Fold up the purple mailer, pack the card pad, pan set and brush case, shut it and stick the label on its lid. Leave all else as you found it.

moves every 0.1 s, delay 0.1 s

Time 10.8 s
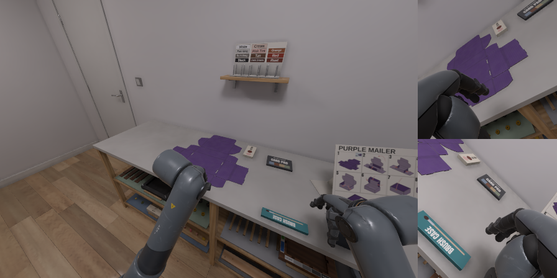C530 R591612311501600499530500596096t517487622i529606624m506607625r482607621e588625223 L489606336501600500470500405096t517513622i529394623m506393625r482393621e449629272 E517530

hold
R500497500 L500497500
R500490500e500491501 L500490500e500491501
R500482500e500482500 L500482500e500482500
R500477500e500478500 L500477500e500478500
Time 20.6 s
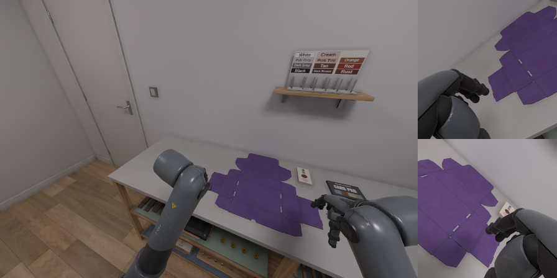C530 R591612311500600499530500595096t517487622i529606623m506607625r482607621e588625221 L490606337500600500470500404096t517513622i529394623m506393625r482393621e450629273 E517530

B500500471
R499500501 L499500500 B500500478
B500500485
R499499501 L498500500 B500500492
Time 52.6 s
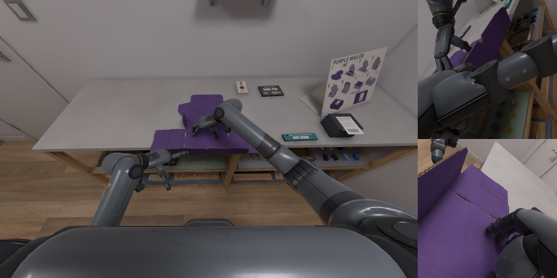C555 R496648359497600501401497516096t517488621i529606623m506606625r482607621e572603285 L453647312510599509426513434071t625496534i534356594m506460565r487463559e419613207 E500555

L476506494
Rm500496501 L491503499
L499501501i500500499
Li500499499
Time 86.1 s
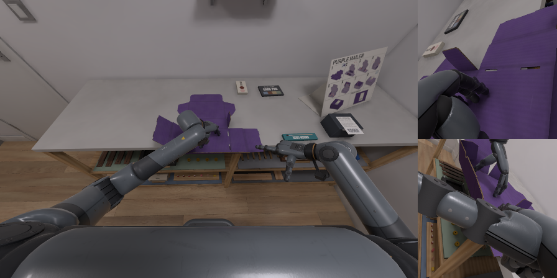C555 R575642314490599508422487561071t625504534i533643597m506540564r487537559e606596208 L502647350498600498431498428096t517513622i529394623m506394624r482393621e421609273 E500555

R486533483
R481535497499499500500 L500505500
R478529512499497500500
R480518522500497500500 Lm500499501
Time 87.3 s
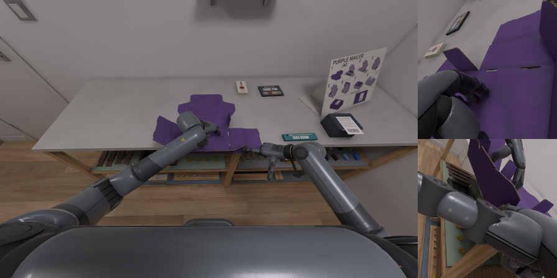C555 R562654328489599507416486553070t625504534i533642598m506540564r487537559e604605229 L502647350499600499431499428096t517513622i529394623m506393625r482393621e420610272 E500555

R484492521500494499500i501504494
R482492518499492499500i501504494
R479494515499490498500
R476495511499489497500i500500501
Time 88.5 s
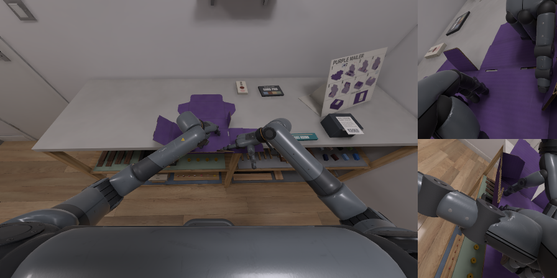C555 R539650333500600501402500519070t625504534i533640600m506540564r487537559e601605251 L502647350499600499431499428096t517513622i529394623m506393625r482393621e421610272 E500555

R510494515500505503500i501504494 Lm500496499
R521490525501510505500
R534493519502514505500
R541498504502515504500i501504494
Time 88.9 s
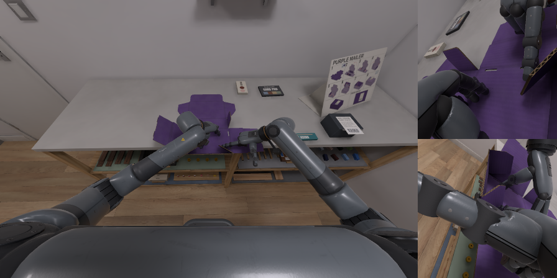C555 R543649337495600501404495527071t625504534i533643596m506540564r487537559e602605251 L502647350499600499431499428096t517513622i529394623m506393624r482393621e421610272 E500555

R540500485501512503500i500503496
R535500473501510502500i500502497e508496455 Lm500497501
R533501469501509502500
R528501472501508502500i500501499
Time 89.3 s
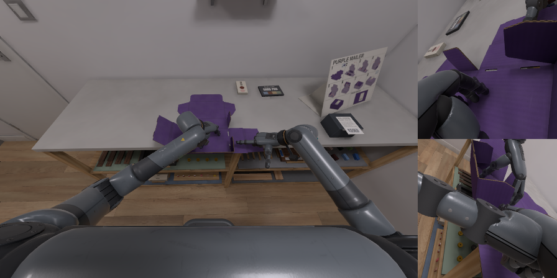C555 R559648333491599505411490544072t625504534i534645594m506540564r487537559e605603236 L502647350499600499431499428096t517513622i529394623m506393624r482393621e420610272 E500555

R516501485
R505501497 Lm500497500
Ri500499500
Ri500499501
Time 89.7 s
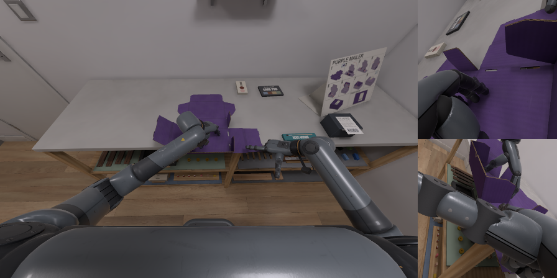C555 R567648325489599507415487551072t625504534i534645594m506540564r487537559e606601225 L502647350499600499431499428096t517513622i529394623m506393625r482393621e420610273 E500555

Ri500498502
Ri500499502
R500501501
hold
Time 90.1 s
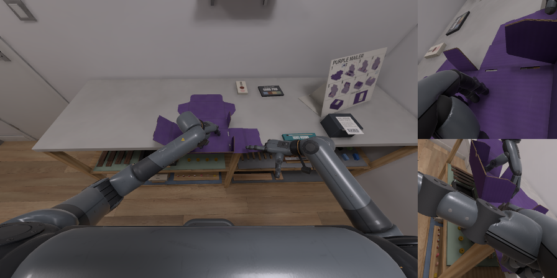C555 R567648325490599507415488550071t625504534i533644596m506540564r487537559e607601225 L502647350499600499431499428096t517513622i529394623m506393625r482393621e420610272 E500555

Ri500500499
hold
Ri500502497
Ri500504495
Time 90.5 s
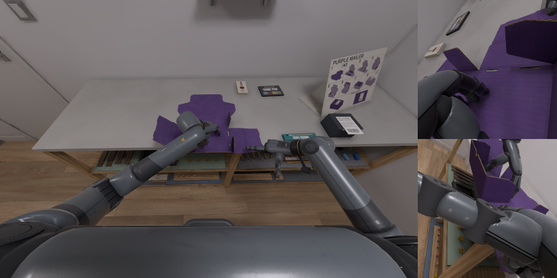C555 R567648325490599506415488550070t625504534i533642598m506540564r487537559e607601225 L502647350499600499431499428096t517513622i529394623m506393625r482393621e421610272 E500555

hold
Ri500503496
Ri500500499
Ri500499501
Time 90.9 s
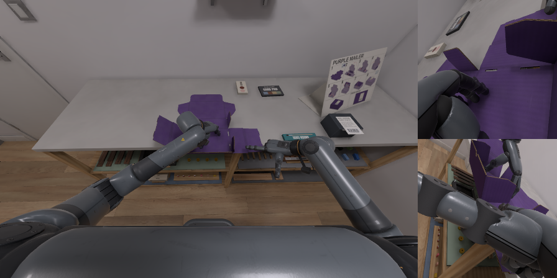C555 R567648325490599506415488550072t625504534i534645593m506540564r487537559e607601225 L502647350499600499431499428096t517513622i529394623m506393625r482393621e421610272 E500555

Ri500498503
Lm500497499
hold
Ri500499500
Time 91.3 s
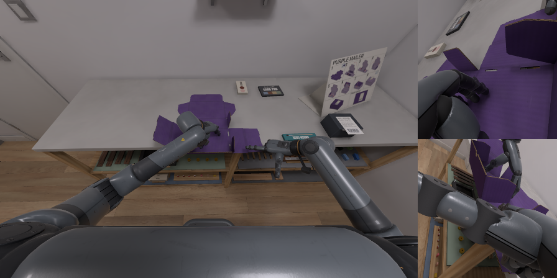C555 R567648325490599506415488550071t625504534i533644595m506540564r487537559e607601225 L502647350499600499431499428096t517513622i529394623m506393625r482393621e421610272 E500555

Ri500501498
R500501501
Ri500504495
Lm500498501
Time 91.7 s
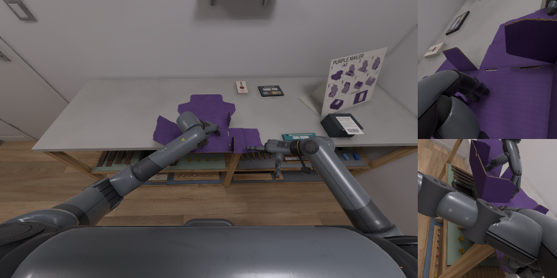C555 R567648325490599506415488550070t625504534i533642598m506540564r487537559e607602225 L502647350499600499431499428096t517513622i529394623m506392624r482393621e421610272 E500555

hold
Ri500500499
hold
R502504496500502500500
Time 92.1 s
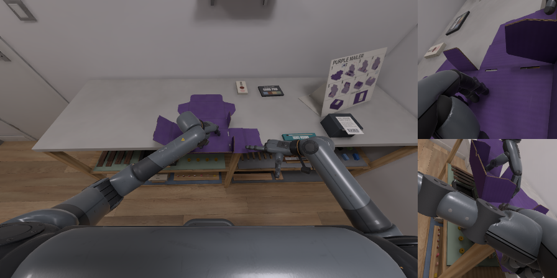C555 R567648325490599506415488550072t625504534i534645594m506540564r487537559e607602225 L502647350499600499431499428096t517513622i529394623m506393624r482393621e421610272 E500555

R504511484500506500500i500502497
R505517474500509500500
R506519471500509500500
R504521477500509500500
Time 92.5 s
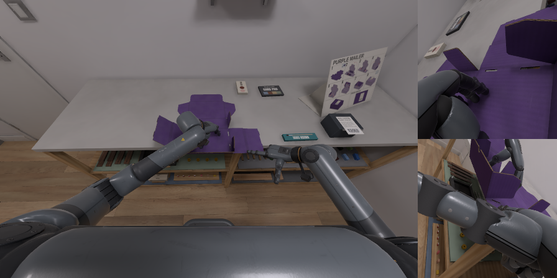C555 R569653317490599508420488558071t625504534i533643597m506540564r487537559e603601213 L502647350499600499431499428096t517513622i529394623m506393625r482393621e420610272 E500555

R499526488500509501500
R496529497500508501500
R495530500500508500500
R494524504501507501500 Lm500498500
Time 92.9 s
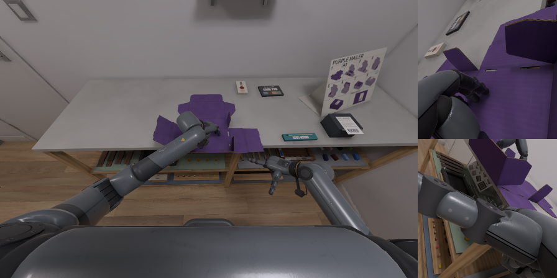C555 R568663312490599509427487567071t625504534i533643597m506540564r487537559e599602208 L502647350499600499431499428096t517513622i529394623m506393625r482393621e421610272 E500555

R493512513501504501500
R493504522501503500500e492513516
R493501525501502500500e492513518
R494497521501502501500
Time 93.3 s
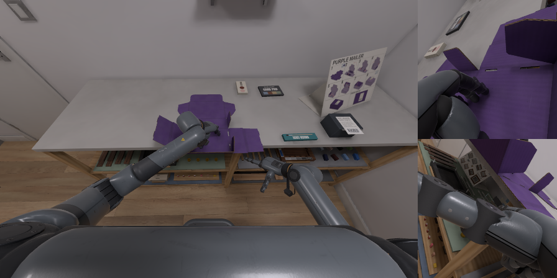C555 R565669317490599511432485572071t625504534i533643597m506540564r487537559e594607210 L502647350499600499431499428096t517513622i529394623m506393624r482393621e421610272 E500555

R497488513
R499480506501500501500
R499476505501498501500
R496475506501498501500i501504494
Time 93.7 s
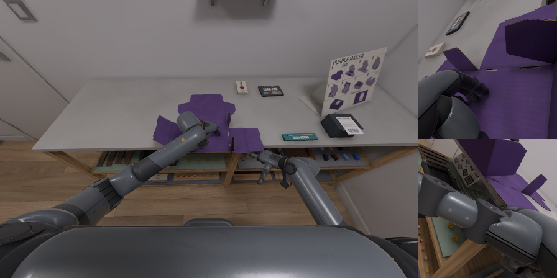C555 R564664323489599512434484573071t625504534i533643597m506540564r487537559e594609214 L502647350499600499431499428096t517513622i529394623m506392624r482393621e421610272 E500555

R493474507501497502500 Lm500500501
R489475508501496502500i501504494
R486477508501496500500i501504494 Lm500501501
R481480508500497500500
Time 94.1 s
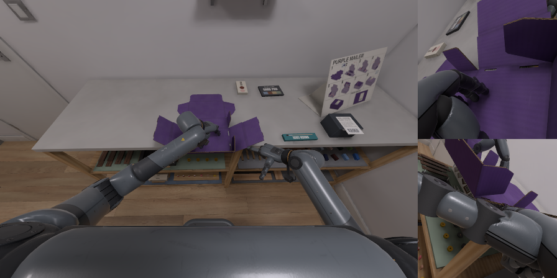C555 R561654326487598513431481570071t625504534i533642597m506540564r487537559e596608217 L502647350499600499431499428096t517513622i529394623m506391624r482393621e420610272 E500555

R477484507499498500500i501504494 Lm500501501
R474488505498498499500 Lm500502501
R473493502498499498500e492508512
R478496501498499498500e491507508
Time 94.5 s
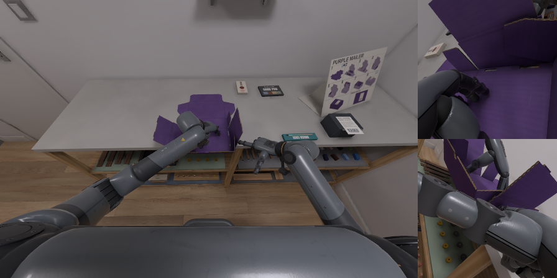C555 R552646328488599511428483568071t625504534i533642598m506540564r487537559e596610223 L502647350499600499431499428096t517513622i529394623m506391625r482393621e420610272 E500555

R487499500
R502501497499500499500
R519502492500501500500 Lm500502500
R531504489500500500500i501504494
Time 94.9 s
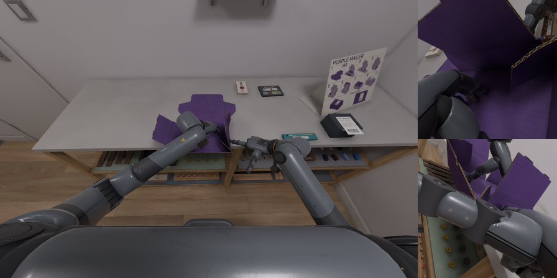C555 R547645328490599509428486568071t625504534i533643597m506540564r487537559e594611224 L502647350499600499431499428096t517513622i529394623m506392625r482393621e421610272 E500555

R532507489499497499500i501504494
R529505486498494498500 Lm500502501
R525498478498492497500i501504494
R514495472498494497500i500503496
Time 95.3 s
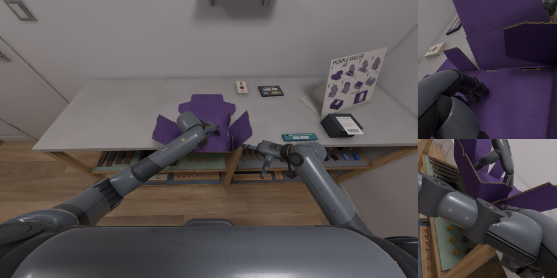C555 R559647322491599508425488565072t625504534i534644595m506540564r487537559e600606218 L502647350499600499431499428096t517513622i529394623m506393624r482393621e420610272 E500555

R495499473499498499500i500502498
R479504478500501501500i500499500e487502478 Lm500502501
R469506483501503502500i500498503
R465506490501505502500i500497504
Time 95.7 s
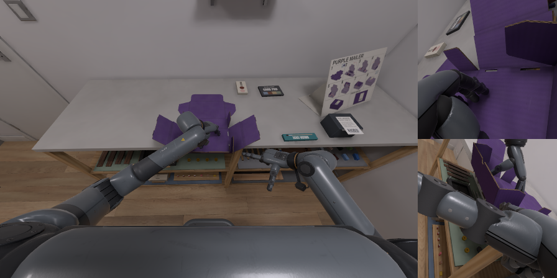C555 R559647311492599507422489562073t625504534i534646592m506540564r487537559e600602209 L502647350499600499431499428096t517513622i529394623m506392624r482393621e420610272 E500555

R464504498501505502500
R468501507501504501500
R478497514501503501500
R489496518501503502500 Lm500503502
